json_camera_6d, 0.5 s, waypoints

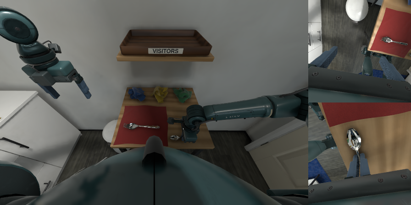R 155 184 538, 0 66 75, 3 -75 66, 5. L -305 -28 379, 0 67 74, 100 0 0, 110. Base. Head 0 48. Camera 536, 0 -67 -74
{"right": {"position": [0.155, 0.184, 0.538], "rotation": [-1.000, -0.018, 0.020, 0.027, -0.747, 0.664], "gripper": 0.005}, "left": {"position": [-0.305, -0.028, 0.379], "rotation": [0.000, -0.743, 0.669, 1.000, 0.000, 0.000], "gripper": 0.110}, "base": [0.000, 0.000, 0.000], "head": [0.001, 0.838]}

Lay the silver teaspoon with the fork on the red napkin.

{"right": {"position": [0.152, 0.177, 0.532], "rotation": [-1.000, -0.019, 0.020, 0.027, -0.747, 0.664], "gripper": 0.005}, "left": {"position": [-0.305, -0.028, 0.379], "rotation": [0.000, -0.743, 0.669, 1.000, 0.000, 0.000], "gripper": 0.110}, "base": [0.000, 0.000, 0.000], "head": [0.003, 0.836]}
